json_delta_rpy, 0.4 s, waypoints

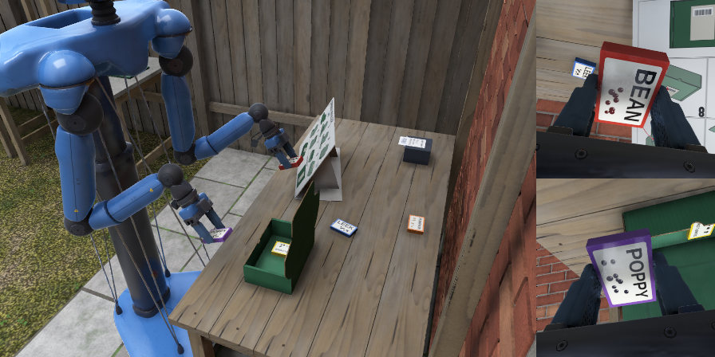R 371 -109 180, 57 0 -82, 0 100 0, 54. L 432 360 180, 57 0 -82, 0 100 0, 54. Base. Camera 968 -911 1057, -37 74 -57, 91 42 -4

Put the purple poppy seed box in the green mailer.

{"right": {"position": {"x": 139.2, "y": 54.5, "z": -48.6}, "rotation": {"roll": -0.6, "pitch": 18.1, "yaw": 4.5}, "grip": 0.55}, "left": {"position": {"x": 0.2, "y": 0.7, "z": -0.3}, "grip": 0.55}, "base": {"forward": 0.1, "left": 0.2, "turn_left": 0.0}}
